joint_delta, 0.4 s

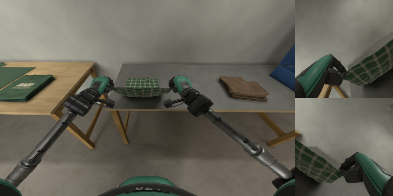R joints 18 43 -33 129 -8 -53 54, 525 -133 241, 64 9 -76, 76 11 65, 0, tips 16 49 121, 24 56 126, 4 53 125, -12 49 122, -28 51 109. L joints 5 39 -13 129 3 -45 37, 527 194 237, 63 -9 -77, -76 10 -64, 0, tips 13 -48 121, 17 -57 125, 4 -55 124, -12 -52 122, -28 -54 109. Torso joints 319. Base. Head 0 42. Camera 107 0 578, 71 0 -71, 0 -100 0

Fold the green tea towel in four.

R578522525557609422458500t503526484i495478490m500492496r500500500l500500500 L573540526556596410486500t508474484i503520491m501507497r500500500l500500500 B500500500 E499500
